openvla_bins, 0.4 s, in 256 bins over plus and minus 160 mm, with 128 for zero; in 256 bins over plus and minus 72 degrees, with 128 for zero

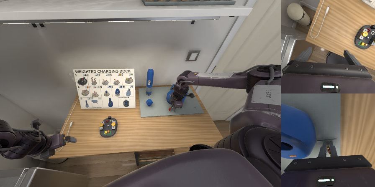R 246 108 770, 0 67 74, 6 74 -67, 11. L -389 256 500, -10 48 87, 92 -30 26, 110. Base. Camera 680, 0 -67 -75

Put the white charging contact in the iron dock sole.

125 118 116 128 128 128 1 128 128 128 128 128 128 255 128 128 128
